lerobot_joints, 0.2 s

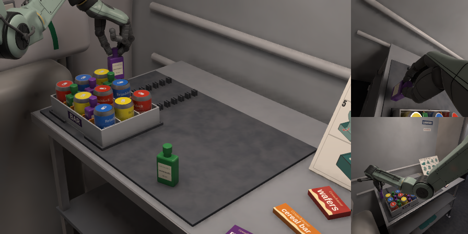R joints -11 33 71 -31 -83 56, 761 31 997, 0 -1 -100, 68 -73 0, 11, tips 20 41 148, 31 71 150, 9 72 150, -13 49 73. Torso joints 790. Camera -464 -716 1556, 80 36 -49, 40 -91 -1
{"j1.pos": -10.5, "j2.pos": 32.7, "j3.pos": 70.9, "j4.pos": -31.0, "j5.pos": -82.6, "j6.pos": 55.5, "grip.pos": 10, "thumb_x.pos": 19.6, "thumb_y.pos": 41.2, "thumb_z.pos": 148.5, "index_x.pos": 31.1, "index_y.pos": 71.4, "index_z.pos": 150.3, "middle_x.pos": 8.6, "middle_y.pos": 72.0, "middle_z.pos": 149.6, "ring_x.pos": -13.4, "ring_y.pos": 48.7, "ring_z.pos": 72.9, "t1.pos": 789.9}

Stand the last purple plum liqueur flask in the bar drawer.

{"j1.pos": -10.1, "j2.pos": 32.1, "j3.pos": 79.8, "j4.pos": -30.5, "j5.pos": -89.4, "j6.pos": 50.7, "grip.pos": 0, "thumb_x.pos": 20.6, "thumb_y.pos": 52.6, "thumb_z.pos": 145.0, "index_x.pos": 29.6, "index_y.pos": 64.0, "index_z.pos": 148.1, "middle_x.pos": 7.8, "middle_y.pos": 66.3, "middle_z.pos": 147.4, "ring_x.pos": -13.5, "ring_y.pos": 49.8, "ring_z.pos": 70.3, "t1.pos": 789.8}
